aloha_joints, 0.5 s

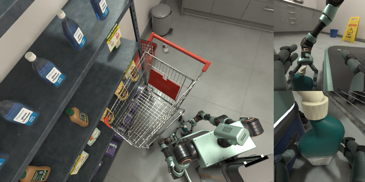R joints 18 -5 18 60 -66 -50, 320 18 128, -16 83 -53, 98 19 0, 83, tips 0 -51 146, 12 49 147, -12 49 147. L joints -22 9 80 101 -88 -32, 253 71 321, 8 -100 0, -100 -8 0, 102, tips 0 60 145, 12 -59 147, -12 -59 147. Torso joints 269. Camera 41 387 1987, 43 -2 -90, -33 -93 -13
[-0.376, 0.165, 1.392, 1.769, -1.532, -0.550, 0.81, 0.000, 0.060, 0.145, 0.012, -0.059, 0.147, -0.012, -0.059, 0.147, 0.317, -0.096, 0.306, 1.042, -1.150, -0.871, 0.65, 0.000, -0.051, 0.146, 0.012, 0.049, 0.147, -0.012, 0.049, 0.147, 0.269]

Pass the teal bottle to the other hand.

[-0.377, 0.164, 1.394, 1.768, -1.532, -0.550, 0.81, 0.000, 0.061, 0.145, 0.012, -0.059, 0.147, -0.012, -0.059, 0.147, 0.279, -0.097, 0.388, 1.023, -1.174, -0.832, 0.54, 0.000, -0.025, 0.143, 0.012, 0.027, 0.145, -0.012, 0.027, 0.145, 0.316]
